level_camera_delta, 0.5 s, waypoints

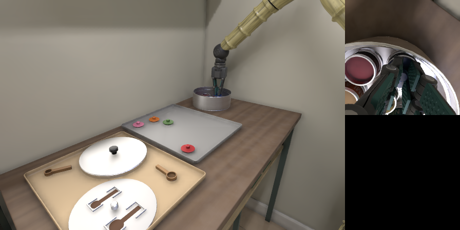R 267 345 1143, -1 100 -1, 89 0 -45, 11. Base. Camera 408, -1 40 92, 100 1 0

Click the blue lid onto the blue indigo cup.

R500516500500500499489 B500500500
